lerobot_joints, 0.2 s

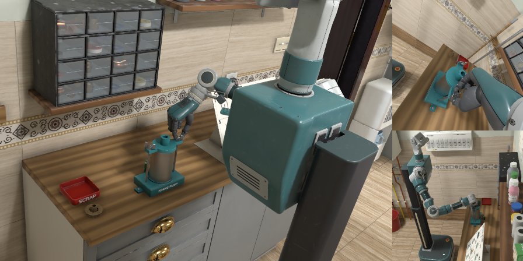R joints 40 42 -35 87 84 -82 -59, 536 -172 1032, 0 -1 -100, 12 99 -1, 4, tips 15 31 124, 17 57 126, 6 44 68, -9 40 60, -21 40 55. Torso joints 868. Base. Camera -349 691 1721, 60 -65 -47, -66 -73 15
{"j1.pos": 39.7, "j2.pos": 42.1, "j3.pos": -35.1, "j4.pos": 87.1, "j5.pos": 84.5, "j6.pos": -81.8, "j7.pos": -58.7, "grip.pos": 4, "thumb_x.pos": 14.8, "thumb_y.pos": 31.2, "thumb_z.pos": 124.1, "index_x.pos": 16.9, "index_y.pos": 56.8, "index_z.pos": 125.7, "middle_x.pos": 6.4, "middle_y.pos": 43.5, "middle_z.pos": 68.1, "ring_x.pos": -9.4, "ring_y.pos": 40.0, "ring_z.pos": 60.4, "little_x.pos": -21.0, "little_y.pos": 39.7, "little_z.pos": 54.7, "t1.pos": 867.8, "forward.pos": 0.0, "left.pos": 0.0, "turn_left.pos": 0.0}

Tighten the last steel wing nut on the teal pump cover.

{"j1.pos": 38.2, "j2.pos": 42.9, "j3.pos": -34.4, "j4.pos": 89.1, "j5.pos": 83.1, "j6.pos": -79.4, "j7.pos": -55.0, "grip.pos": 0, "thumb_x.pos": 16.5, "thumb_y.pos": 46.9, "thumb_z.pos": 119.2, "index_x.pos": 19.0, "index_y.pos": 39.3, "index_z.pos": 118.5, "middle_x.pos": 6.4, "middle_y.pos": 43.5, "middle_z.pos": 65.6, "ring_x.pos": -9.5, "ring_y.pos": 40.2, "ring_z.pos": 58.3, "little_x.pos": -20.8, "little_y.pos": 39.9, "little_z.pos": 53.4, "t1.pos": 867.8, "forward.pos": 0.2, "left.pos": -0.1, "turn_left.pos": 0.0}
